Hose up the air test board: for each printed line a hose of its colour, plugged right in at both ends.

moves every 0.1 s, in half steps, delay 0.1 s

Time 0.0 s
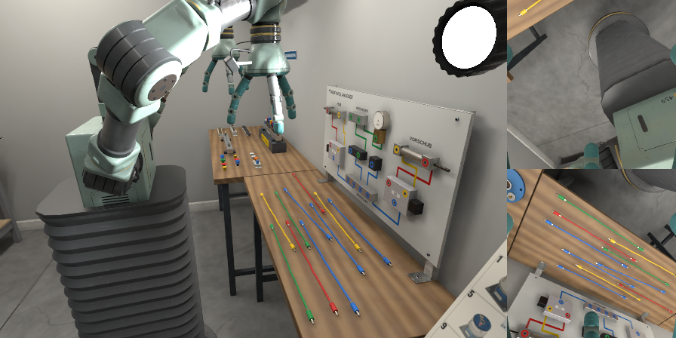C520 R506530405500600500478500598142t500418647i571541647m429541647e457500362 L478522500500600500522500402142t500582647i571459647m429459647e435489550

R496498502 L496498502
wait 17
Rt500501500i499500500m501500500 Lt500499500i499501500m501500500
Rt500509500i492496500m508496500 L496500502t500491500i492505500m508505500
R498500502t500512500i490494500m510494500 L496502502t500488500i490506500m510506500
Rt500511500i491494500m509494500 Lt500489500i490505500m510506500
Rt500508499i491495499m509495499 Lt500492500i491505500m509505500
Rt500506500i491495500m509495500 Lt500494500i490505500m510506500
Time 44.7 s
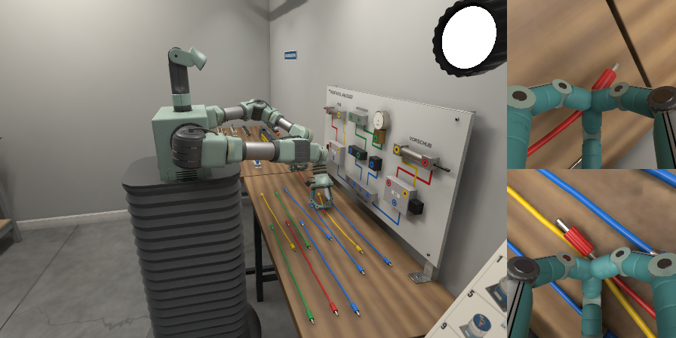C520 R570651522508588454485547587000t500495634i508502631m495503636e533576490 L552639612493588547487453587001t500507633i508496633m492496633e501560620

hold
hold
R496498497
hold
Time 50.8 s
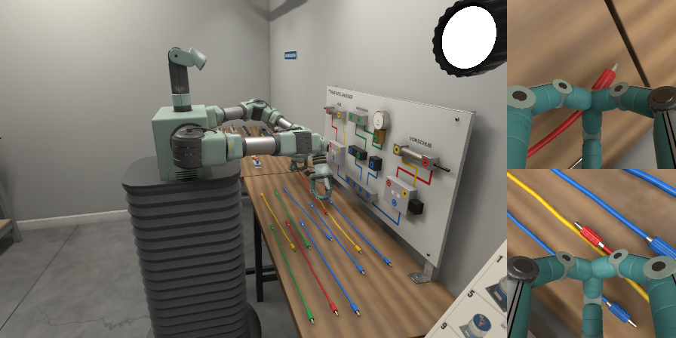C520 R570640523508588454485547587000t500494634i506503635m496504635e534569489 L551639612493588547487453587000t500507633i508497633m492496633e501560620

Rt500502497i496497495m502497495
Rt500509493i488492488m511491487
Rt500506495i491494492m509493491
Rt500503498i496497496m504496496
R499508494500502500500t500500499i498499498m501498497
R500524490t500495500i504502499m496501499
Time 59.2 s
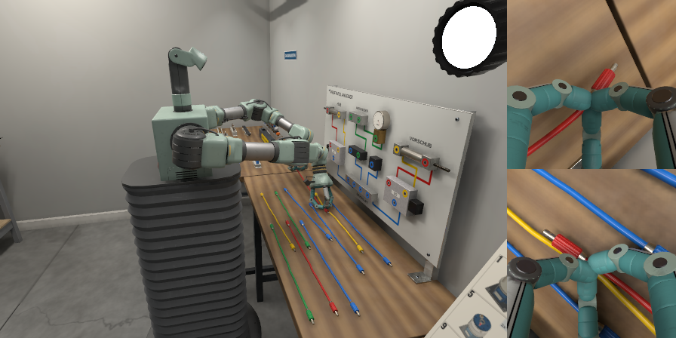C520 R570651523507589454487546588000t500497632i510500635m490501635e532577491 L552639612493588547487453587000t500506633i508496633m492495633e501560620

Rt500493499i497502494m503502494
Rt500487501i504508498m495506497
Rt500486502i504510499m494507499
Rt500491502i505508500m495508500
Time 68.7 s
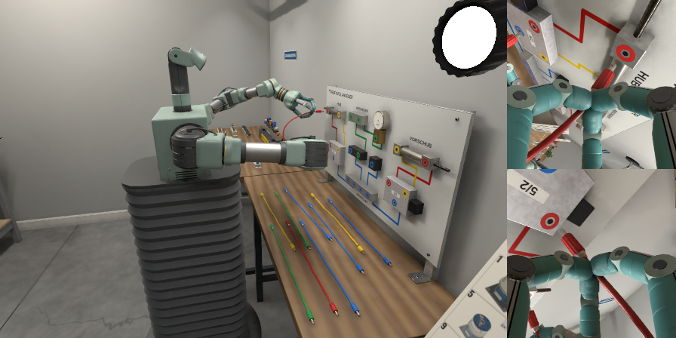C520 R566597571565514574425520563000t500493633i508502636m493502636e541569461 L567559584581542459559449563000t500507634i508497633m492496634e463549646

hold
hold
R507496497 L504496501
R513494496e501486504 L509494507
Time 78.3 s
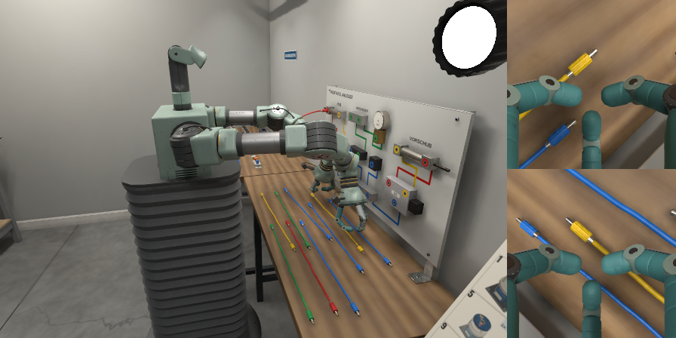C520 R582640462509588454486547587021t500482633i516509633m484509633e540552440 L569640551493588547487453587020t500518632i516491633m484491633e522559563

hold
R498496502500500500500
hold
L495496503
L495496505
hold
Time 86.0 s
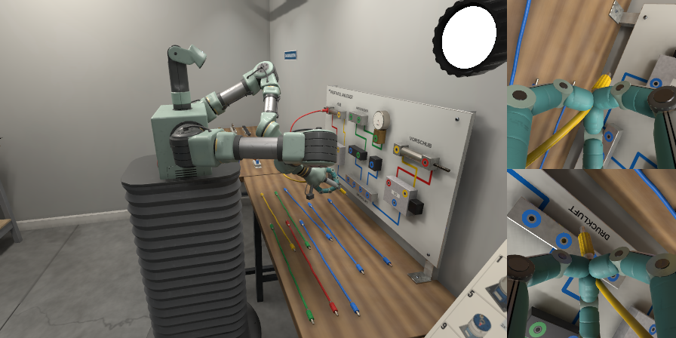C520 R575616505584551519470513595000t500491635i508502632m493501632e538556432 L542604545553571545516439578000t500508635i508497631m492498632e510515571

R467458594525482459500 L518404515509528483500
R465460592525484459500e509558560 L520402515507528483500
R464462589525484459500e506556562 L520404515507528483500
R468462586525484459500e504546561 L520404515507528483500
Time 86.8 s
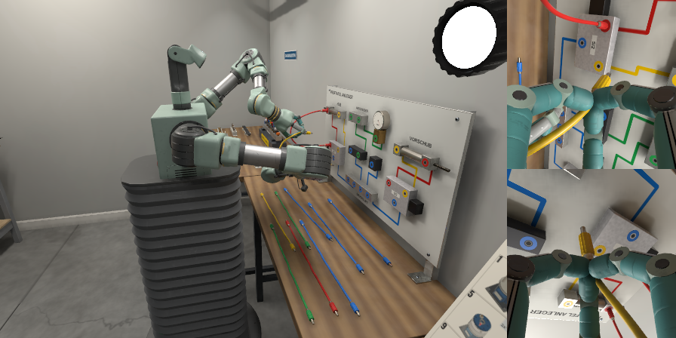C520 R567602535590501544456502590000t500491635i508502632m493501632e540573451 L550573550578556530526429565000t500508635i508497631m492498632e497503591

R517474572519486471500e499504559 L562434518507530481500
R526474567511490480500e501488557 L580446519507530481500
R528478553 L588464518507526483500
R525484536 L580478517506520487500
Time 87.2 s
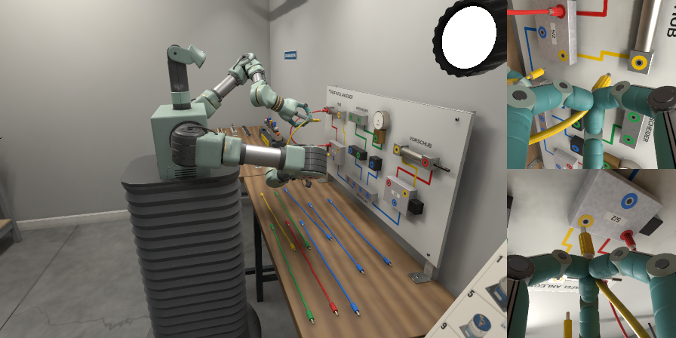C520 R568598547584480550449500586000t500491635i508502632m493501632e540575460 L559561552587547518529424558000t500508635i508497631m492498632e493509605

R517490519 L563488510504514490500
R509492506 L544492505503508492500
R504494499 L524496500
hold
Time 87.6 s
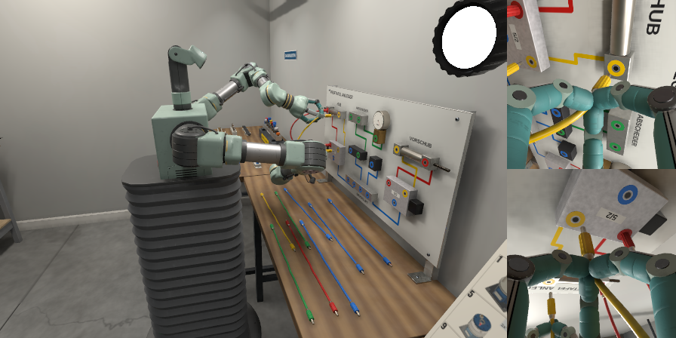C520 R572596552583478551448501585000t500491635i508502632m493501632e540572464 L571559555590541511529420553000t500508635i508497631m492498632e494517612

hold
L498498500500502500500
hold
hold
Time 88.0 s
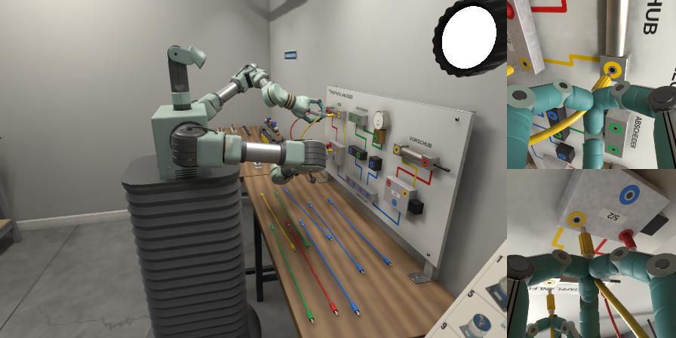C520 R572596552583479551448501585000t500491635i508502632m493501632e540572464 L573559555591540511529420552000t500508635i508497631m492498632e495518612

hold
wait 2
L497496495
R497498495 L497496493
L497496491
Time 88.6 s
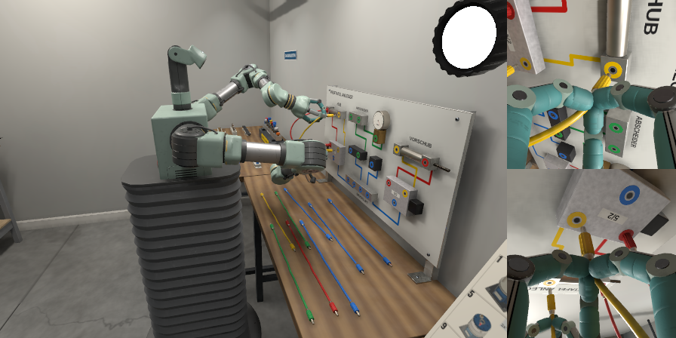C520 R573596552583479551448501585000t500491635i508502632m493501632e540572464 L573559555591540510529420552000t500508635i508497631m492498632e495519613

hold
hold
hold
hold
R507498493 L503496507
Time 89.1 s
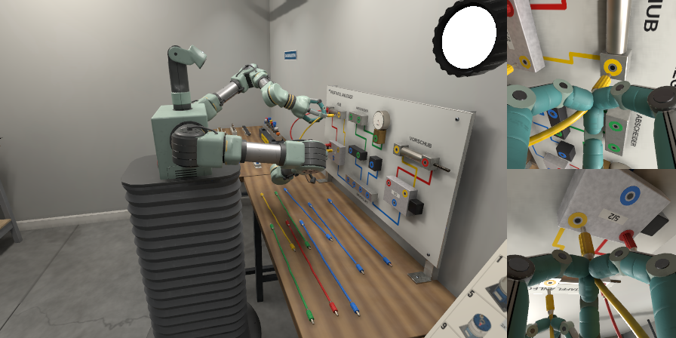C520 R572596551583479551448501585000t500491635i508502632m493501632e540572464 L573559554591540510529420552000t500508635i508497631m492498632e495518612

R516500490 L508494511
R519498493 L513496510
R514494498 L512496504
R510492502 L511498498
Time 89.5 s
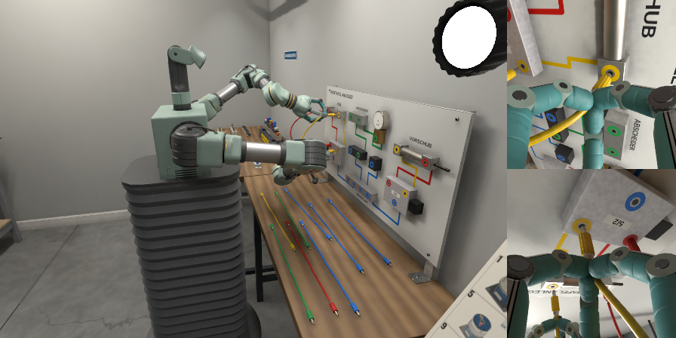C520 R575596551583479551448501585000t500491635i508502632m493501632e540572463 L574559556591540510530420552000t500508635i508497631m492498632e494519613

R508490503 L509498495500498500500
R508494503500502498500 L509498495500496500500
R510498504501504496500e498502514 L509498495500494500500
R512500502501506496500e497506516 L513496496500494500500
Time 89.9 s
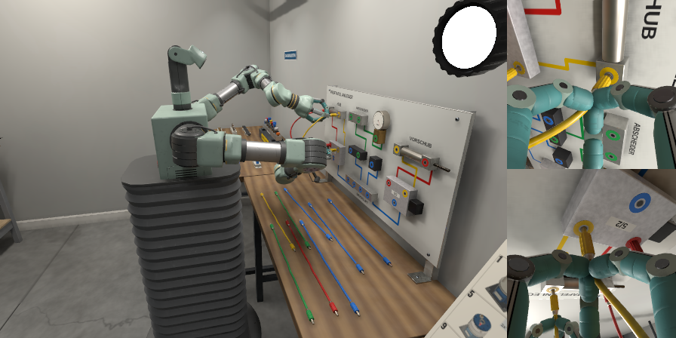C520 R577595551584478550448501586000t500491635i508502632m493501632e540570463 L576559556591540511529420553000t500508635i508497631m492498632e495520612

R516500503501506496500e498504514 L514496498500494498500
Re498504510 L514498500
L512500500500496500500
hold
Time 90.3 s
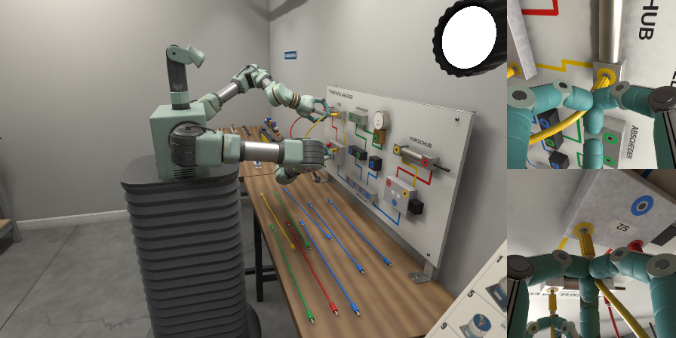C520 R577595552584476548451502587000t500491635i508502632m493502632e540572465 L577558556591540514527420553000t500508634i508497631m492497632e497519610

R511500498
hold
hold
hold
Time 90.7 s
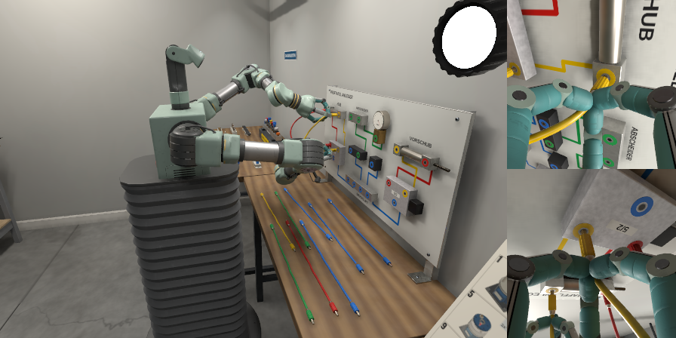C520 R578595552584476548451502587000t500491635i508502632m493502632e540572466 L577558556590540515527420554000t500508634i508497631m492497632e497519609

R521500497 L518504503
R531500495 L527508506
R543502495 L539510508
R547500495 L543506509
R555500499 L551504510
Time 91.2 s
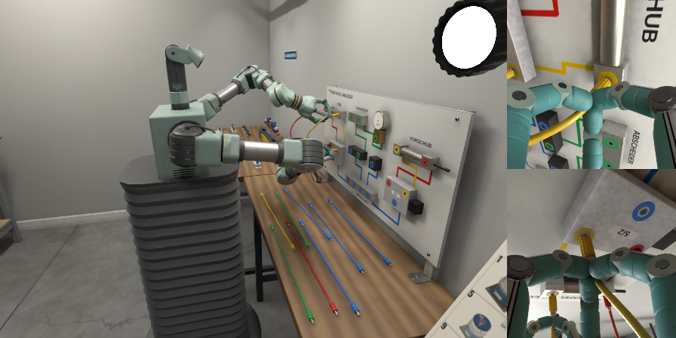C520 R579596552584476549450502587000t500492635i508502632m493502632e540572466 L579559556590540514527420554000t500508634i508497631m492497631e498520610

R561500500 L557506511m526514474
R559502499i473486473 L555508511i474515474
Rt500521479
Rt500521480m528485474 Li474515476
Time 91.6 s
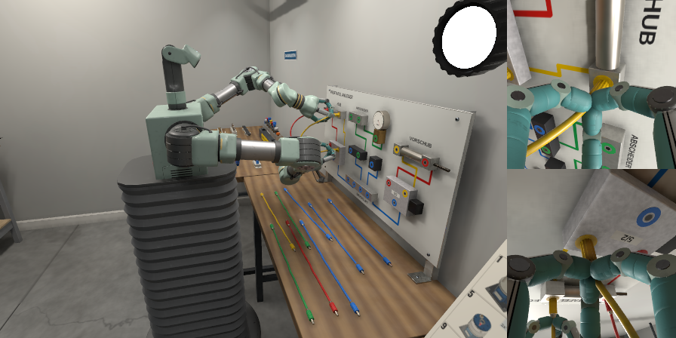C520 R581596552584476549450502586000t500492634i508503631m492503631e540571466 L581559556591540514527420554001t500507633i508496630m492496630e499522609

R547502497
hold
hold
R527502496 L523506506t500480481
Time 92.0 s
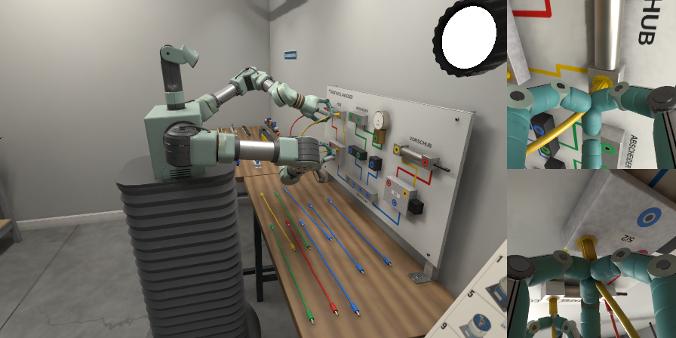C520 R582596552584476549450502586000t500492634i508503631m492503631e540571466 L581559556591540514527420553001t500507633i508495630m492495630e500523609

R507502495 L504504501
R495500493 L492502499
R487500494 L485498496
R485498494m528486473 L483498495t500479480i474515475
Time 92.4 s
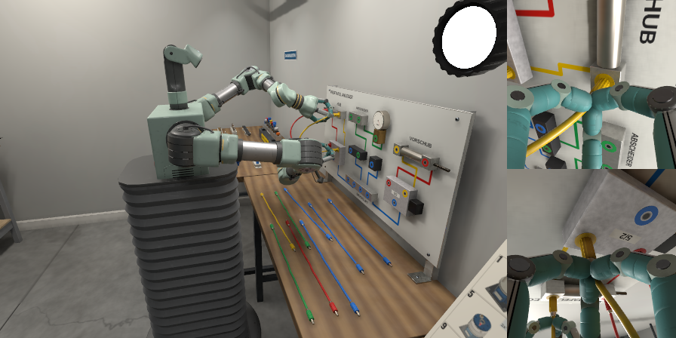C520 R580596552584476549450502587000t500492634i508503632m492503631e540572465 L580559556591540514527420554001t500507634i508496631m492496631e499522609

R487498494t500522479m528486472e500500500 L483498495
R489498494t500522478i472486472e500498500
L488496496
Ri472486471m528486471 Lt500478478i473514473m527513473
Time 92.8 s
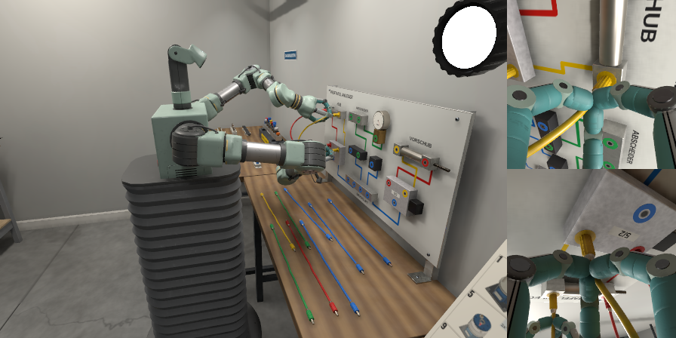C520 R579596552585476548451502587000t500492635i508502633m493502632e540573465 L579559556590540515527420554000t500508635i507497632m492498632e498520610

Lm527513472
Rt500523477 Li473514472
hold
Rt500521479i474488474m526488474 Lt500479480i475512475m525512475
R494496497t500510488i486495487m514495487 L494496497t500490489i487506488m513505488
R496496497t500496495i501504497m498504497 Lt500504496i502497498m498497498
Rt500491497i507507500m492507500 L496496497t500509497i508493500m492493500
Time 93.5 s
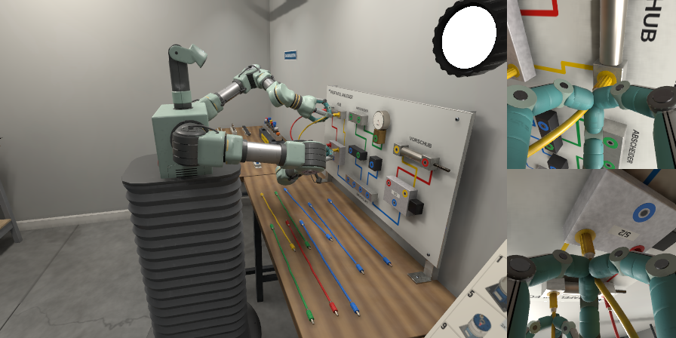C520 R579596552585476548451502587000t500491636i508502633m493502633e540573465 L579559556590540515527420554000t500509635i507498632m492498632e497519610

R495496491t500489499i508508500m491508500 L494492499t500511499i509492501m492492501
R492498485t500493501i507507500m492508501 L489488502t500507501i508492501m493493501
R490500472i503503501m496503501 L483478505i504496501m497498501
R482502461t500500501i500500501m499500501 L474468510i501500500m499500500
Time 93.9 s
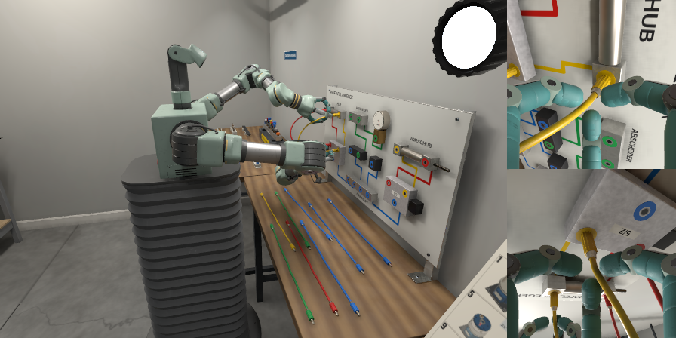C520 R578596551584476548451502587020t500482632i515509632m485509632e540573464 L578558556590540515527420554020t500518632i516491632m484491632e497519610

R458502459499500504500m501499500 L448466506497494504500i499501500m501501500
R423504463495500507500i499499500m501499500e497522469 L413474496494482511500
R399506474489502517500e495528479 L387486484489470517500i499501500
R397510475483506528500e494530487 L378494481487464518500
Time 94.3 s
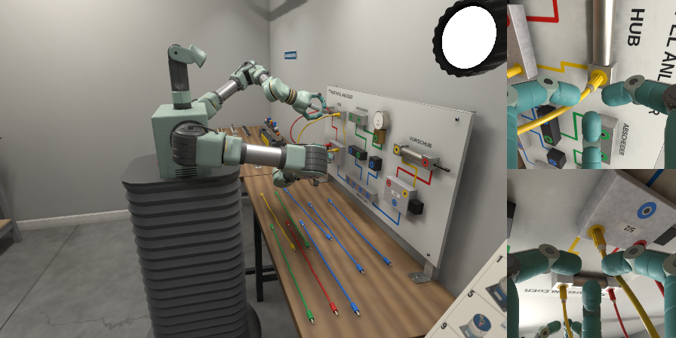C520 R573597545585478548451501587021t500482633i516509633m484510633e540575458 L571554557589542517527421556021t500519633i516490633m484491633e493514611

R412514478478508535500e494530489 L387498484487464516500
R431516477478510539500e495524491 L405500489488468514500
R447516477477510541500 L422504494488472514500
R457514477477512543500 L434504496488476512500
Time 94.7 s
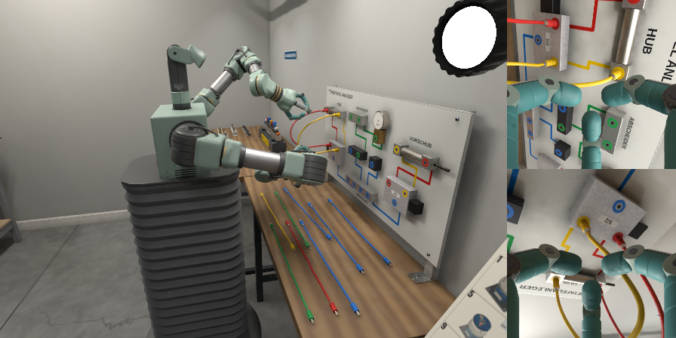C520 R559600541589498546454503589021t500482633i516509633m484509633e539580456 L553554554581551529522428566021t500519633i516491632m484491633e488499601

R464514474477512543500 L442504497488480512500
R468512473479512543500e492528499 L446504497488482510500
R469512469481512544500e492526501 L450506498486484510500
R471512467481512544500e491524505 L454506499487484508500
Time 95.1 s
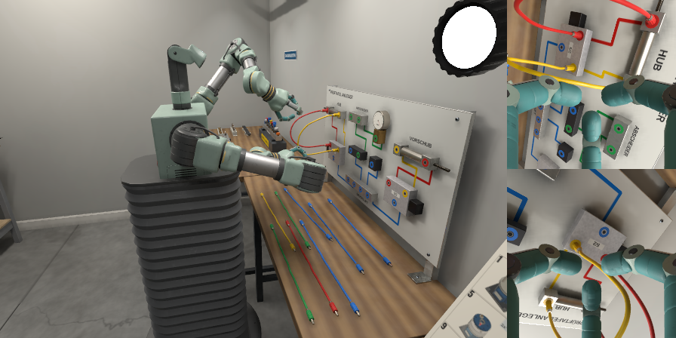C520 R553603536589525539459504591021t500482633i516509633m484509633e537585455 L543555554573558534518434573021t500519633i516491632m484491633e483492595

R471512465481514544500e495518507 L459508502489484508500
R471512463481514546500e507478505 L461510502488486510500
R470512459481514546500e522424501 L465512503488488510500
R471510453483514546500e528384492 L469514503486488510500
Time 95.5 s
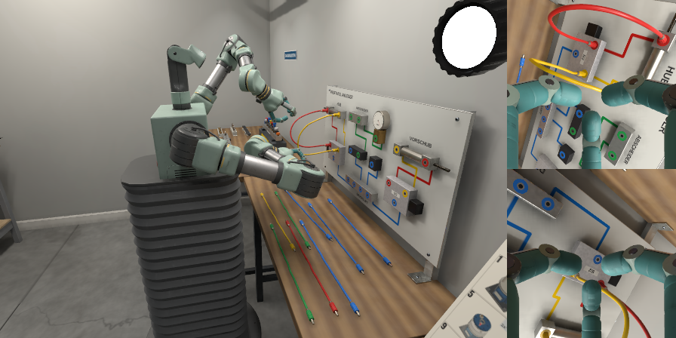C520 R548606531582550528465505593021t500482633i516509633m484509633e537588456 L536557554567564536514440579021t500519633i516491632m484491633e480489594

R470512445481516546500e525372484 L473518504486490510500
R469512438481516546500e517390470 L475522502488490510500
R471512431479516543500e508420463 L478526501488492512500
R472512423479516543500e502444452 L480532499488494512500
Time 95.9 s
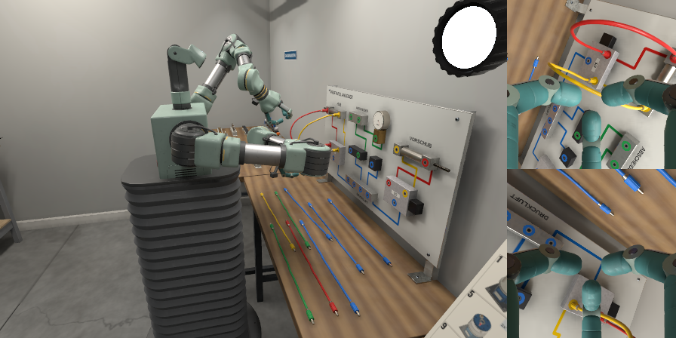C520 R544609522568571516471507595021t500482633i516509633m484509633e541568454 L531560555562571535512447584021t500519633i516491632m484491633e479488595

R473514415475516541500e498464449 L483536495490494513500
R474514409473518540500 L483538493492496513500
R477516405470518538500 L481538491494496513500
R479516402468518535500 L480540487494496513500
